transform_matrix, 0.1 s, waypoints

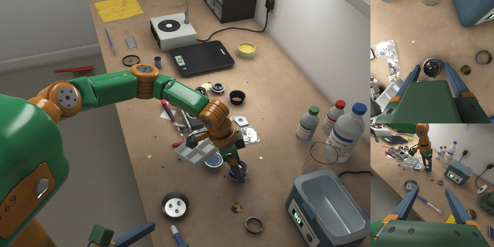R 374 76 186, 23 85 -48, 97 -17 18, 70. L 417 392 34, 30 17 -94, 52 -85 1, 63. Camera 526 -137 783, -31 60 -74, 89 45 0
right matrix: -0.070 0.970 0.235 0.374 0.503 -0.169 0.848 0.076 0.862 0.178 -0.476 0.186; gripper: 0.070
left matrix: 0.800 0.520 0.299 0.417 0.491 -0.854 0.172 0.392 0.345 0.010 -0.939 0.034; gripper: 0.063

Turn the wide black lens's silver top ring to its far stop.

right matrix: -0.071 0.969 0.235 0.374 0.502 -0.169 0.848 0.076 0.862 0.178 -0.475 0.185
left matrix: 0.801 0.520 0.296 0.411 0.490 -0.854 0.174 0.388 0.343 0.005 -0.939 0.053
